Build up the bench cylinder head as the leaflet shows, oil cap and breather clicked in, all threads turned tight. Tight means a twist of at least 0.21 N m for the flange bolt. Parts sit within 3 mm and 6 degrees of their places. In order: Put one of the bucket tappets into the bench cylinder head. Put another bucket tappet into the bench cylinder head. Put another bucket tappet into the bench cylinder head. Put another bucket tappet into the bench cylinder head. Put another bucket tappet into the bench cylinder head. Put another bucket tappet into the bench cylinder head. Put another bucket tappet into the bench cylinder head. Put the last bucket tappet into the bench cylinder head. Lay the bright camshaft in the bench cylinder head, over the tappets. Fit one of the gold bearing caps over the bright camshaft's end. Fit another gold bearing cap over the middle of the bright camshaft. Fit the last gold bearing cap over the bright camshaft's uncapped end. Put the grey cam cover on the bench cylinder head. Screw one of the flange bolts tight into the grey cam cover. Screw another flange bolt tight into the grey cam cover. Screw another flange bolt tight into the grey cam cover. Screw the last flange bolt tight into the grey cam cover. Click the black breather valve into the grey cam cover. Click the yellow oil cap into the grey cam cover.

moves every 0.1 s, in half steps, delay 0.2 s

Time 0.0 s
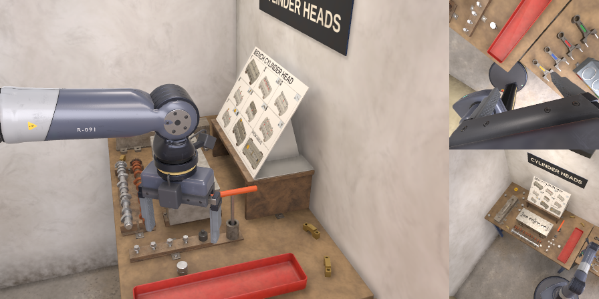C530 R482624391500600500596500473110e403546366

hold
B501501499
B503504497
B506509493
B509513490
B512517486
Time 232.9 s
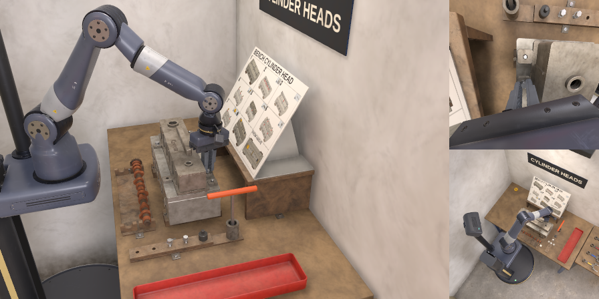C530 R486671517491600499408492461011e422564526

R497500496487616500500
R497500496488616501500
R496500495488610501500
R496500495491592500500
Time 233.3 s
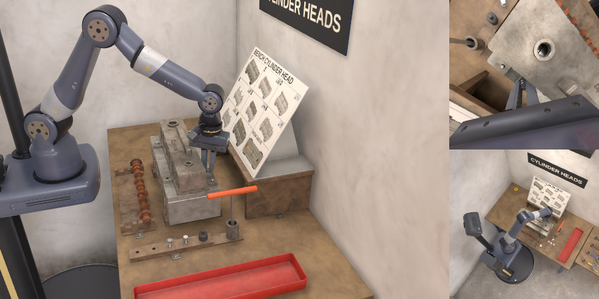C530 R486671517492600498411494546011e422564526

R495500497491572500500
R495500497493552501500
R495500497496538500500
R495500497497522501500
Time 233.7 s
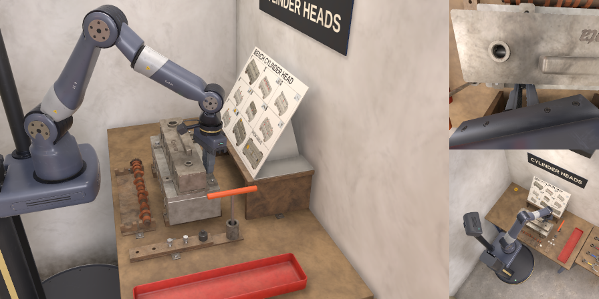C530 R486671517492600498452498588011e422564526

hold
hold
R495500497499502502510
R495500497499502502507
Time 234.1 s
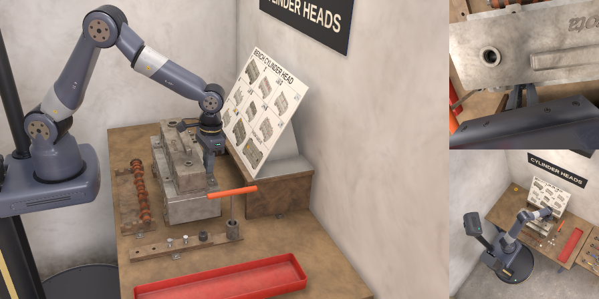C530 R486671517492600498457499590011e422564526

hold
hold
hold
hold
hold
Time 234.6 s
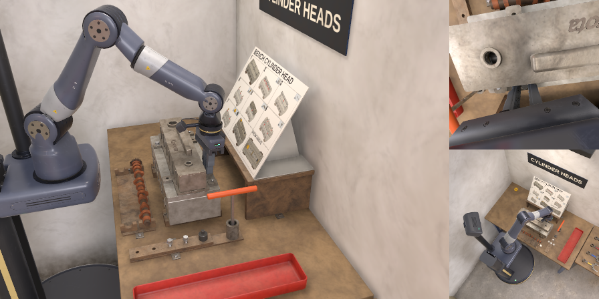C530 R485672517491600497458499591018e422564526

hold
R500484500
R498466499
R498438495501494498500
R498416486501486498500
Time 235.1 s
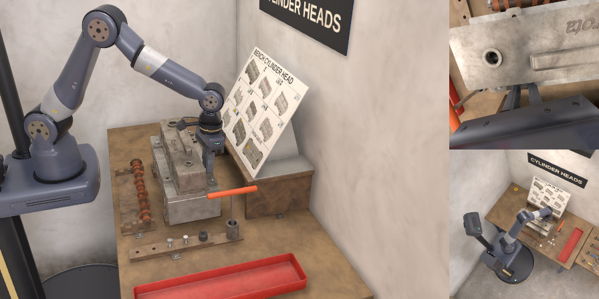C530 R486668517491600497458499591018e421563526

R499414466501464498500
R502426447501442498500
R502454434501428498500
R502486431501424498500
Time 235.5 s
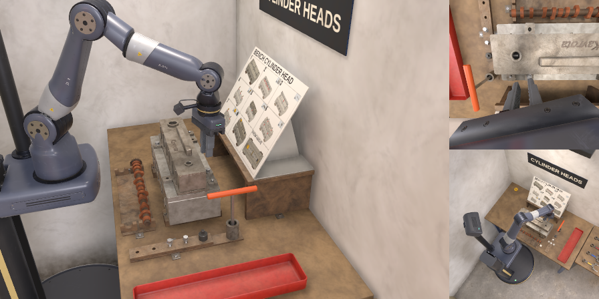C530 R486651510493600496436499577018e413558525

R500504430503420499500
R496512433503418499500
R490514436503420499500
R482516439503420499500
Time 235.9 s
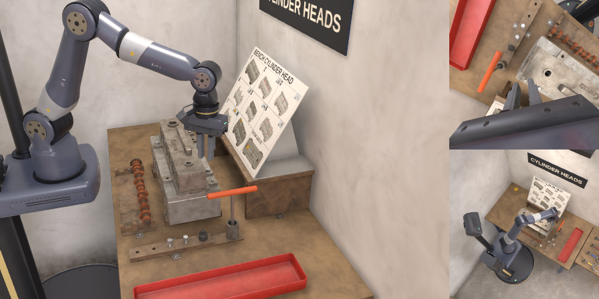C530 R486650495497600495404499528018e413558519

R473516443503420499500
R466514449503420499500
R459512452503420499500
R453514456502420501500
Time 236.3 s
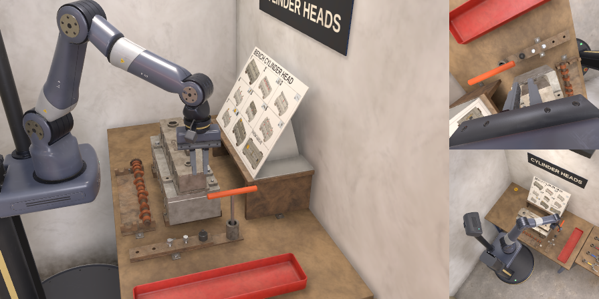C530 R480654483500600497405499468018e410558514

R448520460502422501500
R445530463502424501500
R448548465501430503500
R455566470501438503500
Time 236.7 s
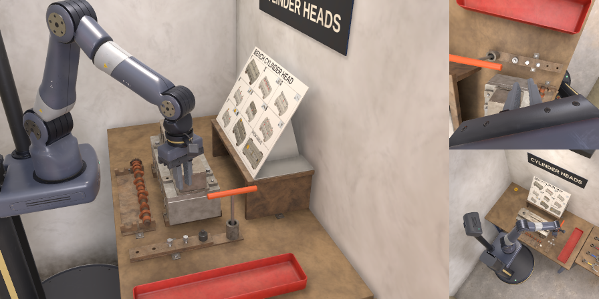C530 R469659474501600499439500421018e406556510

R466580478499454502500
R479584485500468500500
R487584491500482500500
R491578495500492500500
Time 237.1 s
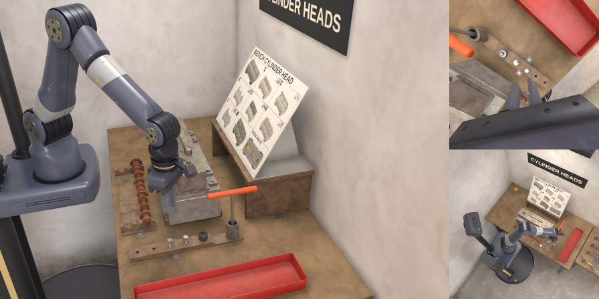C530 R462675469500600500471500404018e409560504

R496560500
R499538502
R499518502
hold
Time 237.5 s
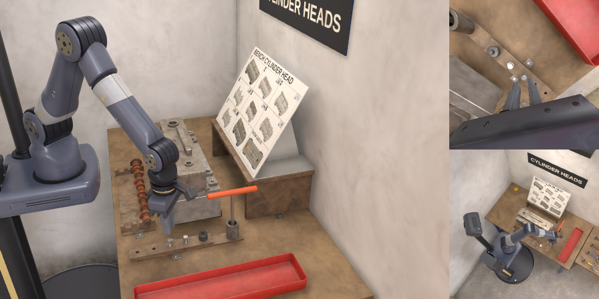C530 R461689468500600500474500403018e415566499

R500498500
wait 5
R499500502
hold
hold
hold
R499516502500496500500
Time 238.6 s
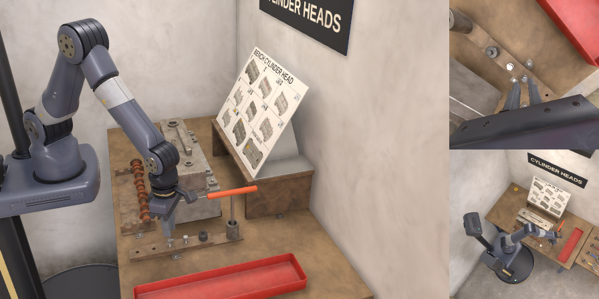C530 R461689468500600500474500403018e415566499

R496534503
R496542503499498502500
R497534501
R497520501500498500500
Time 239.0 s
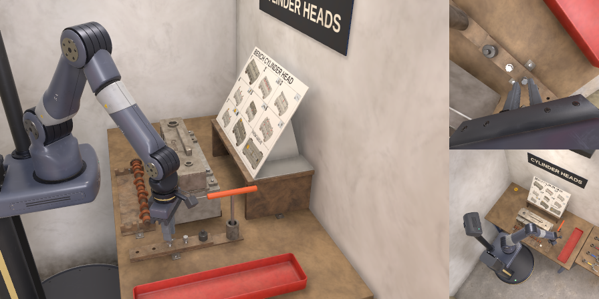C530 R460695468500600500476500403018e418569497

hold
hold
hold
R500500500500500500482
hold
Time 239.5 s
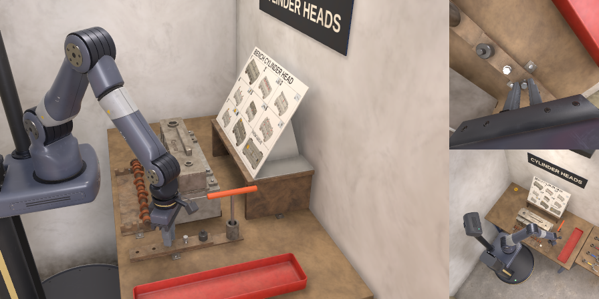C530 R460698468499600500477500403018e420571496

hold
R499498502
hold
hold
hold
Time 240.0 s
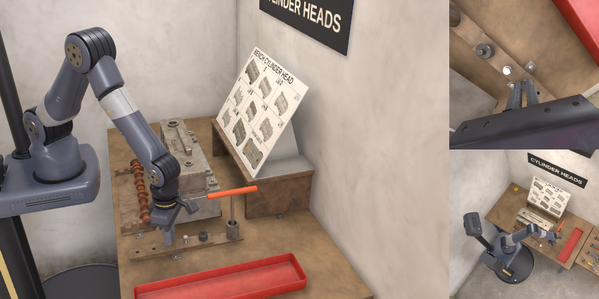C530 R460698469499600500477500403011e420571497

R500486500
R500468500
R499440502
R498416504
R497398510500498500500
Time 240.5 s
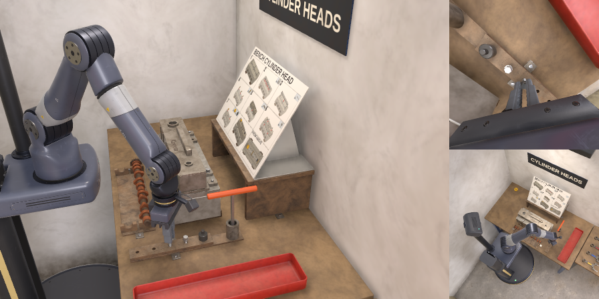C530 R461694468499600500477500403011e416567499

R495392518500492500500
R492398537500484500500
R491408558500478500500
R488432581500468500500
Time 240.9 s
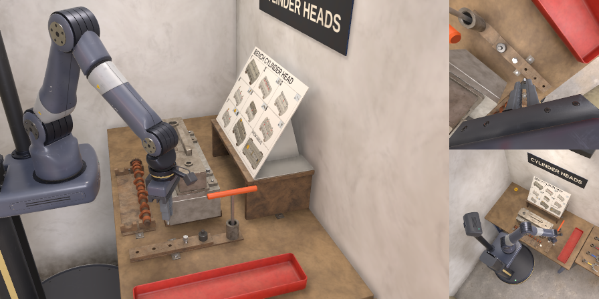C530 R460672471500600500481500402011e405556508

R485456596502462501500
R483474604502458501500
R483488608502456501500
R485504591500462500500
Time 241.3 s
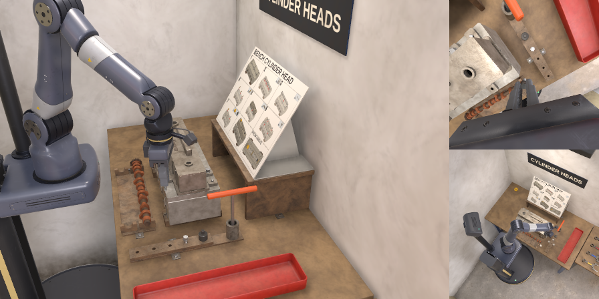C530 R458658490500600500506500400011e394550520

R488518572500470500500
R494526538502484501500
R499526511
R500518500
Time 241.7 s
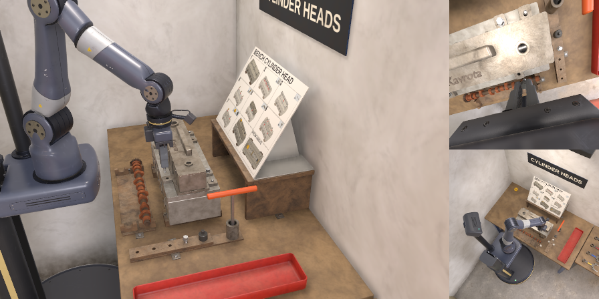C530 R455660508500600499532499405011e392548525

hold
hold
hold
hold
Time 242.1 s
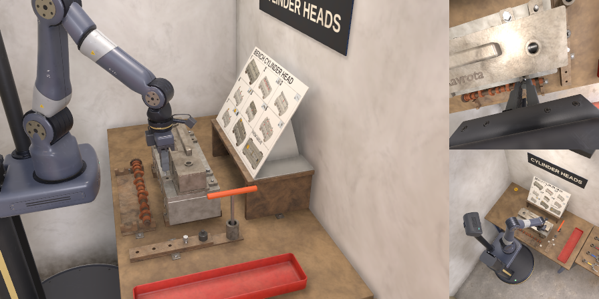C530 R455663508499600500532500405011e394549525

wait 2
R504508502
R506516501501502498500
R506520501
R502518501
R500516500
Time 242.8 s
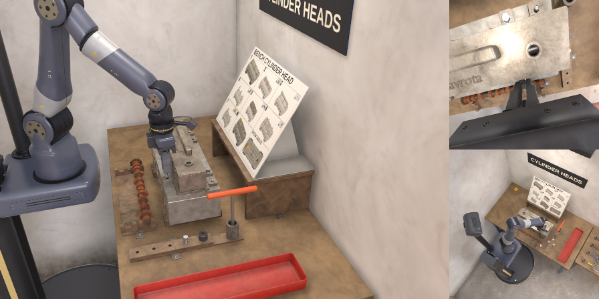C530 R456666509500600500531500405011e396550524

R498514499
R498512499
R500510500
R500506500
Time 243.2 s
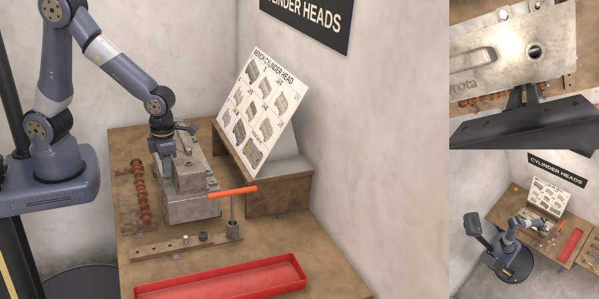C530 R456669509500600500531500405011e398551524

hold
hold
R500500500503522495500
R501500498505550489500
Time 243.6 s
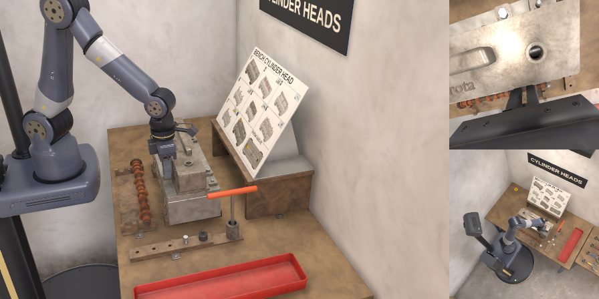C530 R456670509500600500531500405011e399551524

R501500498508578488500
R501500498510600489500
R501500498513610493500
R501500498516614495500
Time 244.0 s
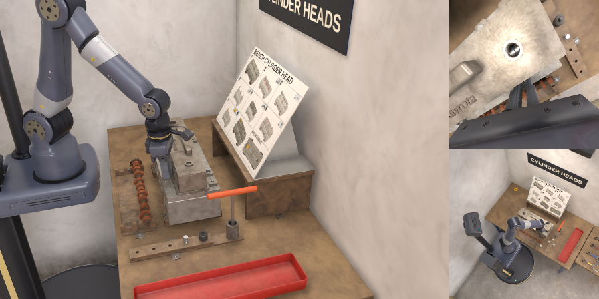C530 R456670509508600502477504403011e396550524

R500500500516612499500
R500500500515612501500
R499500497515610501500
R498500499515614501500
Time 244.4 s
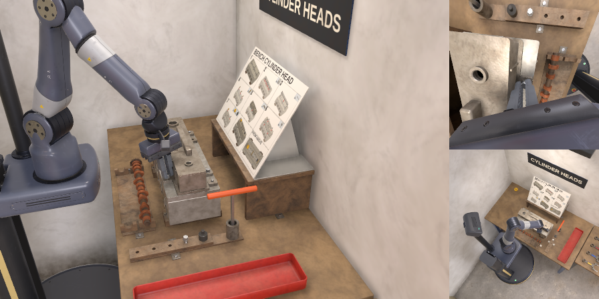C530 R456670509511599503413511453009e395550524

R498500499515614501500
R500500500515612501500
R500500500515614501500
R500500500513612500500
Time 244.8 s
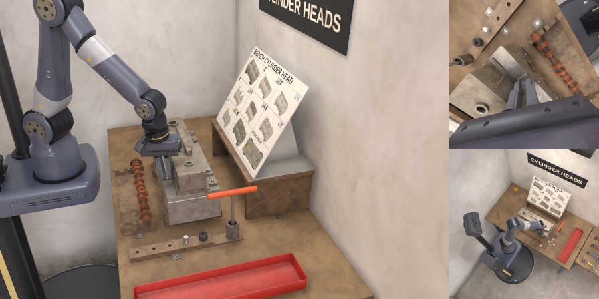C530 R456670509511599504407509536011e395550523

R501500498513612502500
R500500500513610505500
R500500500513612505500
R500500500512602504500
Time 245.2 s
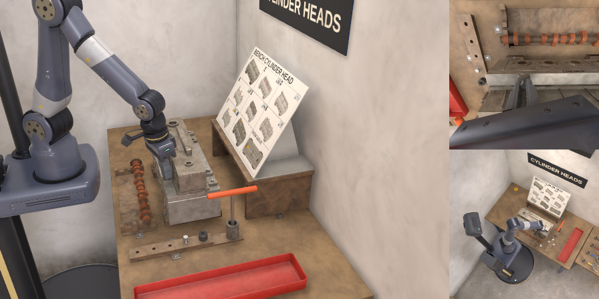C530 R456670509512599504466501594011e395549523

R501500498510564503500
R501500498506524501500
hold
hold
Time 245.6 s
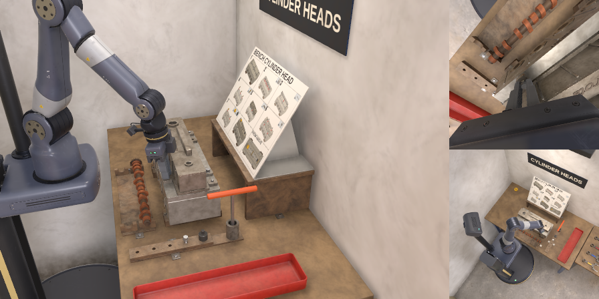C530 R456670509512599503515496599011e395549524

R501500498503498499510
R501500498503498499507
R500500500500492500500
R497494501494454499500
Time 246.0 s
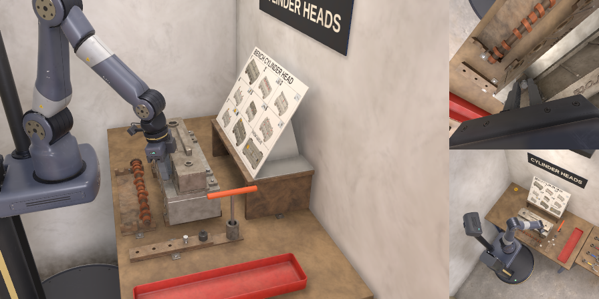C530 R456670508512599503515495599018e395549523

R496488500490412497500
R494486499488392496500
R495490497487390495500
R496496498487390495500
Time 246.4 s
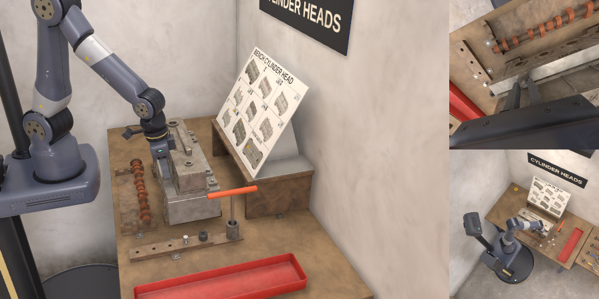C530 R455668508512599503452503588018e393549524

R498498499487388495500
R498500499487390495500
R500500500487390495500
R500500500487390495500
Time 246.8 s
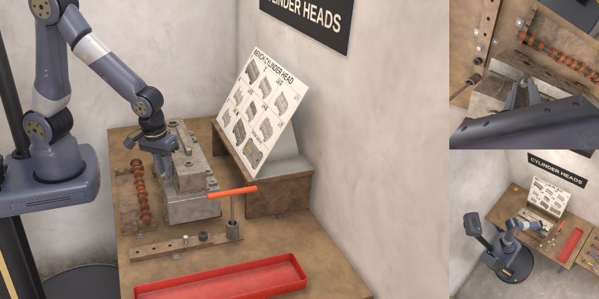C530 R455668508512599503406511532018e392549524

R499500502487390495500
R497500501486390497500
R500498500486388497500
R501498498487388495500
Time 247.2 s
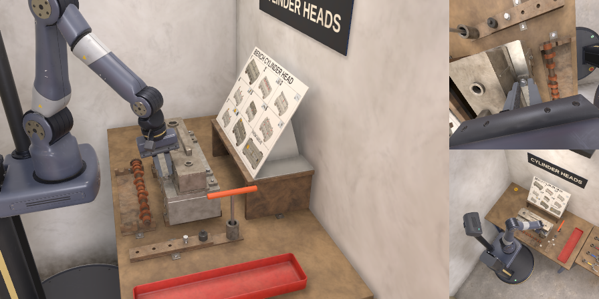C530 R455668508512599503414512451018e392549524

R500500500487390495500
R498500499487388495500
R498500499487388495500
R500500500487390495500
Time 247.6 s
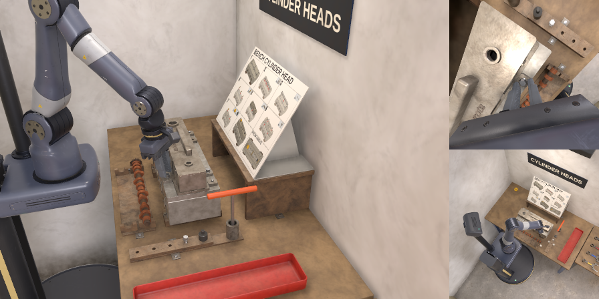C530 R455668508512599504480506402018e392549524

R500500500486388497500
R500500500486388497500
R500500500487390495500
R498498499487388495500
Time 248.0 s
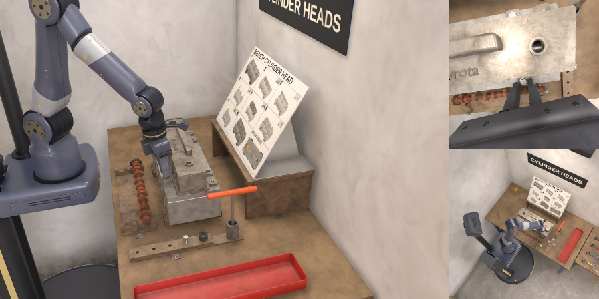C530 R455668508512599504558496419018e393549524

R498498499487390495500
R500500500487388495500
R500500500487390495500
R502502501487390495500
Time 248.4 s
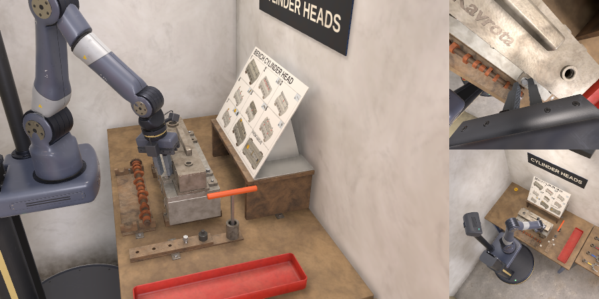C530 R455668508512599504599489490018e393549524

R504506502487390495500
R504510502487390495500
R504510502487396495500
R502506501493436496500
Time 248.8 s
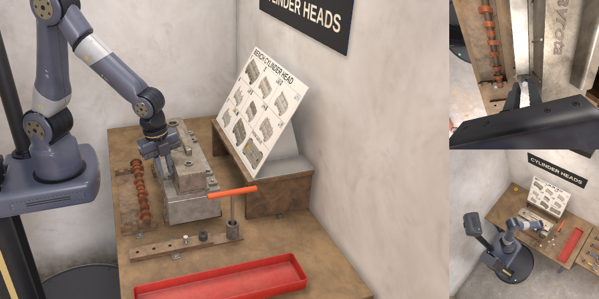C530 R456669508512599504573489568018e394549524

hold
hold
R500500500500500500500
hold
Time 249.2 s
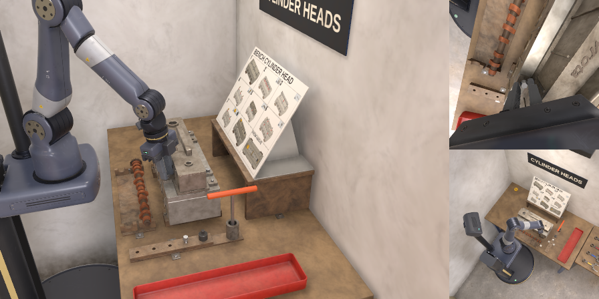C530 R456670509512599504550491586018e395549524

R500500500500500500482
hold
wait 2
R500500500500508500500
R500500500506546501500
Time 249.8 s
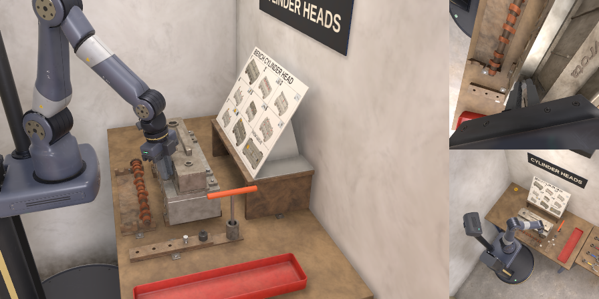C530 R456670509512599504550491586013e395549524

R500500500512588504500
R500500500513608505500
R500500500514612503500
R500500500514612503500
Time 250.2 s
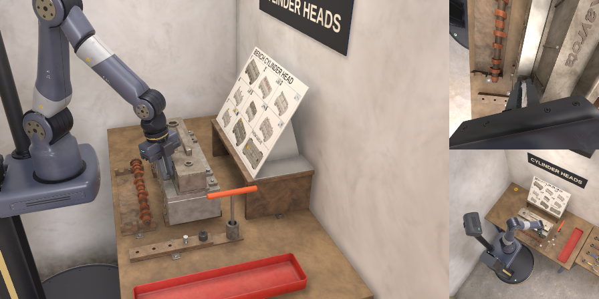C530 R456670509511599503582489555012e395549524

R500500500514610503500
R500502500513612500500
R500502500513610500500
R500502500514610503500
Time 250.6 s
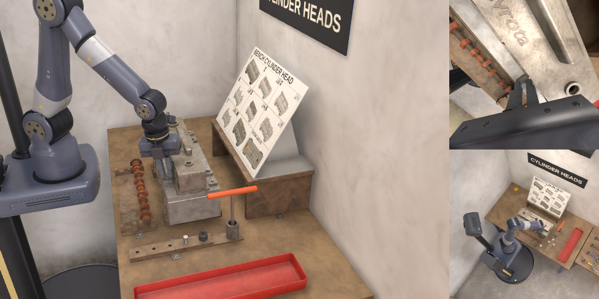C530 R456670509511599503596490475011e395549524

R500502500514612503500
R501502498514614503500
R501502498514612503500
R501500498513610505500
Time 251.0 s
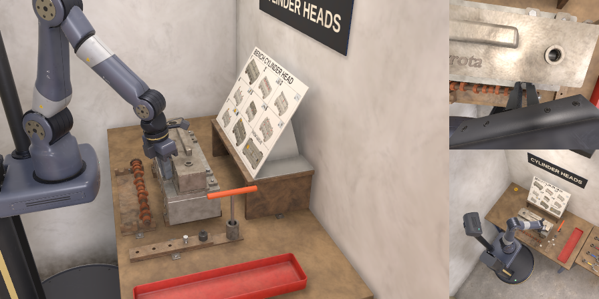C530 R456670509512599503546498411011e395549524

R501500498513610505500
R501500498516610504500
R501500498517612502500
R501500498517614502500
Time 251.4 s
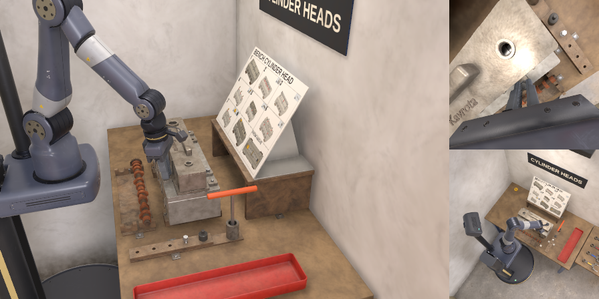C530 R456670509512599502465506407011e395549524

R501500498517610502500
R501500498517612502500
R501500498514612503500
R501500498514612503500
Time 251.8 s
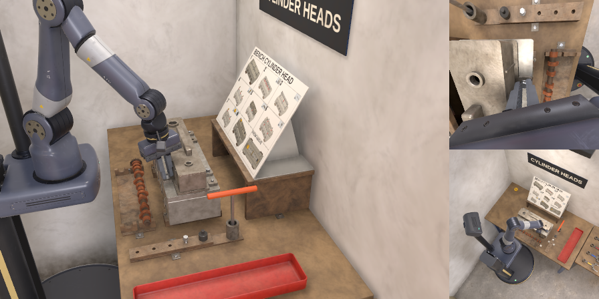C530 R456670509511599503407512464011e395550524

R501500498513612500500
R501500498513610500500
R501500498513612502500
R501500498513610502500
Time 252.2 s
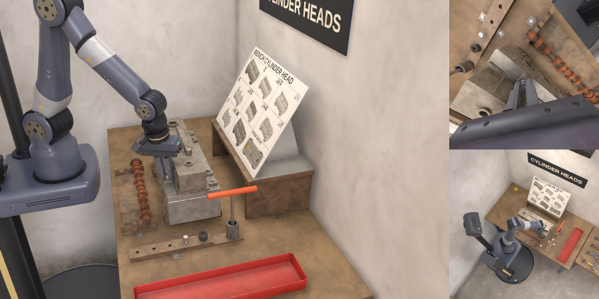C530 R456670509511599504412508547011e395550523

R501500498512610504500
R499500497513612505500
R499500497513602505500
R501500498508564502500
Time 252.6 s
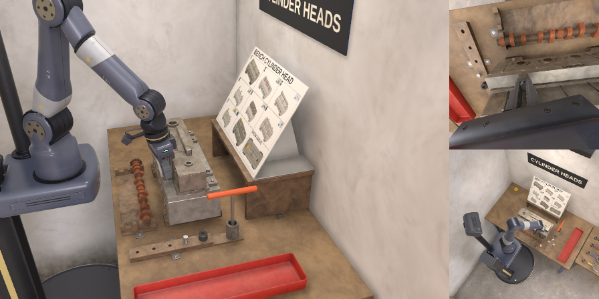C530 R456671509512599503476500597011e395549524

hold
hold
hold
R500500500503500499510
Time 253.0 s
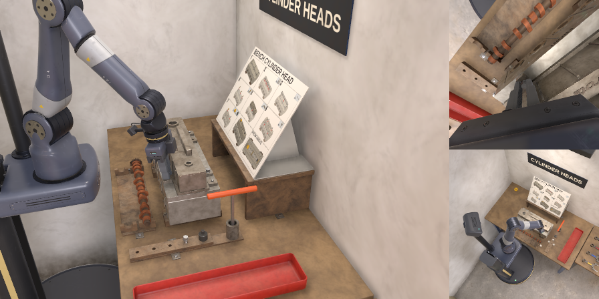C530 R456671509512599502515496599011e395549524

R500500500503500499507
hold
hold
R498496499498474499500
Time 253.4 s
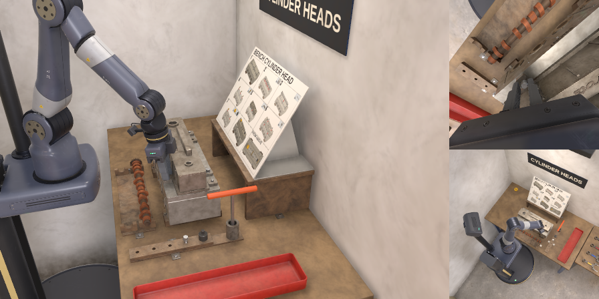C530 R456671509512599503515495599018e395549524

R496490498492430498500
R495488497488400496500
R494490499487390495500
R494492499487388495500
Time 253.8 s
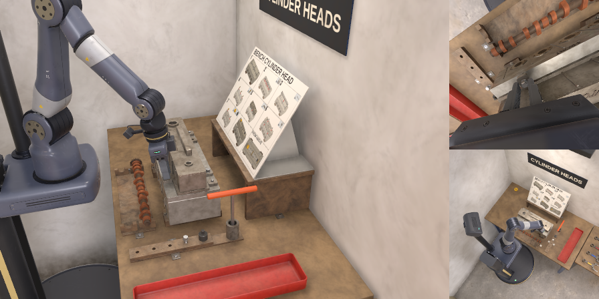C530 R456669508512599504471500596018e394549524

R497496501487388495500
R498500499487388495500
R500500500487390495500
R500500500487388495500
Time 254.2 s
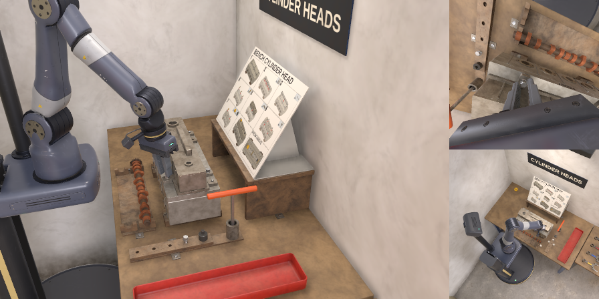C530 R455668508512599504410509542018e393549524

R500500500487388495500
R498500499487392495500
R498498499487390495500
R500498500487390495500
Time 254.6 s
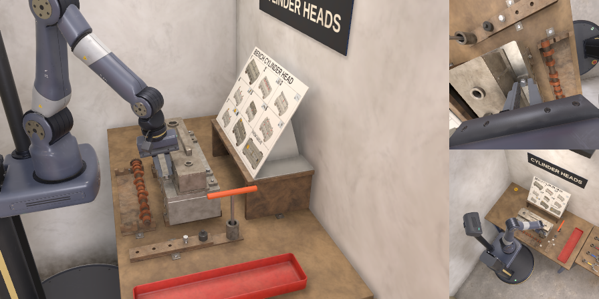C530 R455668508512599504409513460018e393549524

R500500500487390495500
R500500500485386494500
R500500500485388494500
R500500500487390495500
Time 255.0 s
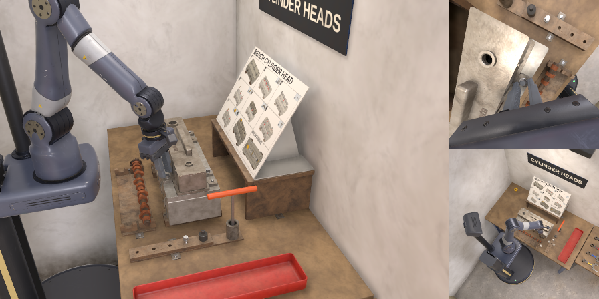C530 R455668508512599504469507405018e393549524

R498500499486390497500
R498500499487388495500
R500498500487388495500
R500498500487388495500
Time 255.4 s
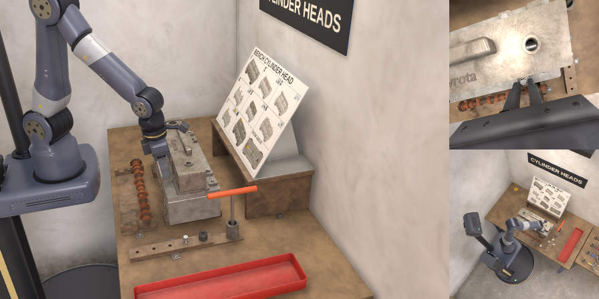C530 R455668508512599504549497413018e393549524

R500500500487390495500
R498500499487390495500
R498500499485388494500
R500502500487390495500
